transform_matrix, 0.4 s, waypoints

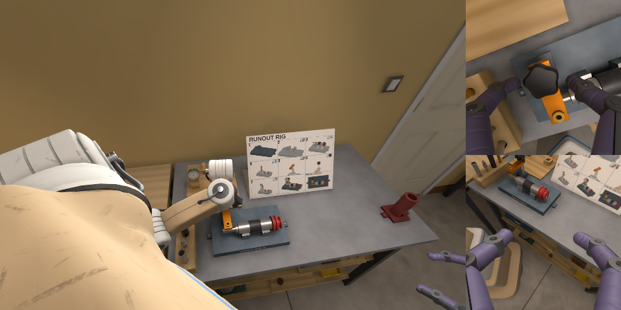R 455 -117 1167, 0 80 -60, 100 -1 0, 71, tips 0 -45 146, 0 44 146. L 335 392 969, 14 12 -98, 62 -79 -1, 53, tips 0 35 146, 0 -35 147. Base. Head 47 43. Camera 72 61 1614, 50 54 -68, 74 -68 0
right matrix: 0.007 1.000 0.001 0.455 0.600 -0.005 0.800 -0.117 0.800 -0.004 -0.600 1.167; gripper: 0.071; thumb: 0.000 -0.045 0.146; index: 0.000 0.044 0.146
left matrix: 0.776 0.616 0.136 0.335 0.604 -0.788 0.120 0.392 0.181 -0.012 -0.983 0.969; gripper: 0.053; thumb: 0.000 0.035 0.146; index: 0.000 -0.035 0.147
base: 0.000 0.000 0.000
head: 0.828 0.745

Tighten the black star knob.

right matrix: 0.006 1.000 0.001 0.455 0.601 -0.005 0.799 -0.117 0.799 -0.004 -0.601 1.167; index: 0.000 0.043 0.146
left matrix: 0.589 0.805 0.073 0.336 0.801 -0.593 0.083 0.393 0.110 0.009 -0.994 1.008
